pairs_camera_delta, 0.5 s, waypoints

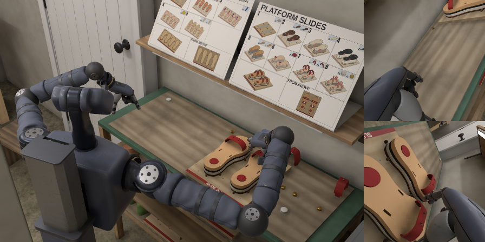R 305 123 1662, 31 54 79, -71 -42 57, 96, tips 15 -10 124, 24 103 125, 6 103 126, -10 40 66, -21 39 60. L -234 -50 1881, 1 81 59, -96 18 -23, 63, tips 15 6 124, 15 -100 125, 6 -43 74, -10 -41 66, -22 -39 60. Base. Camera 1991, -1 -81 -59

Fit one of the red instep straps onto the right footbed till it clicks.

R: position x=+44 y=-12 z=-20 rotation rx=+2.4 ry=+15.6 rz=+12.9 grip=-24 thumb thumb_x=+0 thumb_y=+17 thumb_z=+1 index index_x=+0 index_y=-14 index_z=+0 middle middle_x=+0 middle_y=-11 middle_z=+0 ring ring_x=+0 ring_y=+0 ring_z=-1 little little_x=+0 little_y=+0 little_z=-1 | L: position x=+0 y=+1 z=+0 rotation rx=+0.2 ry=+0.0 rz=+0.2 grip=+1 thumb thumb_x=-1 thumb_y=+1 thumb_z=+0 index index_x=+0 index_y=+0 index_z=+0 middle middle_x=+0 middle_y=+0 middle_z=-1 ring ring_x=+0 ring_y=+0 ring_z=+0 little little_x=+1 little_y=+0 little_z=+0 | base forward=+0 left=+0 turn_left=+0.0
